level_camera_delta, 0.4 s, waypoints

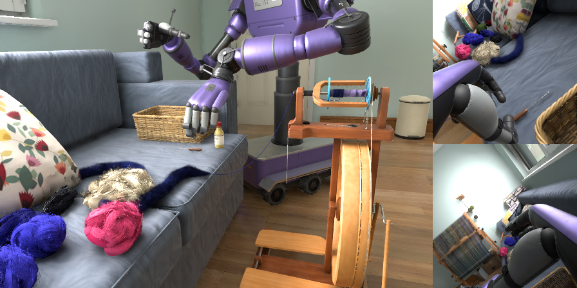R -231 -74 1600, 58 19 -79, -78 -13 -61, 168, tips 26 -18 216, 37 182 218, 7 183 219, -22 184 213, -49 181 180. L -88 345 1244, -15 99 9, 51 -1 86, 20, tips 29 -49 196, 29 -115 198, 11 -76 130, -17 -70 116, -37 -68 104. Camera 885, -1 29 96, 100 4 0

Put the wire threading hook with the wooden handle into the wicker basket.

R500500500500500500500t500500500 L494546506500500501499t500500500i500501500m500499500r500500500l500500499
